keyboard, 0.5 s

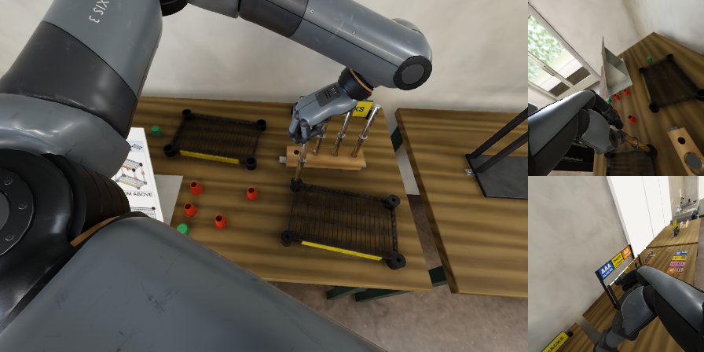R 501 233 135, -26 53 81, 95 0 30, 96, tips 17 -13 122, 29 106 123, 6 107 125, -18 107 121. L 99 405 364, 1 100 2, 98 -2 20, 6, tips 20 -36 123, 24 -57 124, 6 -61 125, -13 -42 57. Base. Camera 643, 0 85 53, 100 0 0

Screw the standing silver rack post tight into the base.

L> z9 thumb 1 5 0 index 0 -6 -1 middle 0 -5 0
